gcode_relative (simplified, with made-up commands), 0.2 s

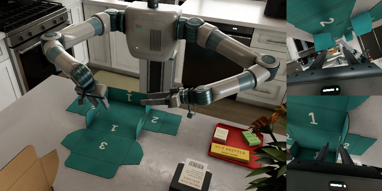R 578 -94 53, -45 4 -89, -2 -100 -4, 46. L 527 112 98, -1 -95 -30, 97 -8 21, 70. Base. Camera 1456 385 808, -78 -24 -58, -30 95 1

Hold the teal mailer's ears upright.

T1 G91 G1 X29.6 Y-9.1 Z-8.3 A-0.8 B2.9 C0.2 S45.7
T2 G91 G1 X-0.1 Y-0.6 Z-0.2 A0.0 B0.0 C0.0 S69.8
